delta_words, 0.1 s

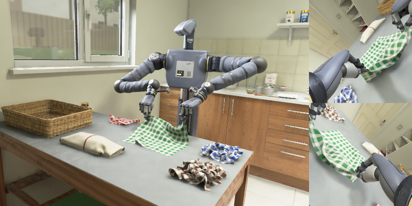R -25 370 1336, -5 99 -13, -33 -14 -93, 0, tips 13 40 125, 24 48 125, 6 50 125, -10 43 56, -22 42 51. L 170 340 1199, -17 98 -12, 81 21 54, 0, tips 14 -45 124, 25 -48 125, 6 -51 125, -10 -43 56, -22 -42 51. Base. Camera 463, 1 21 98, 100 -4 0

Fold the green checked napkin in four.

R down 1 near 1 tipaway 0 open 1t507540478i493481490m498482489r500500500l500500500 L right 1 down 1 near 1 tipaway 0t507463478i493518490m497519488r500500500l500500500 B453502453
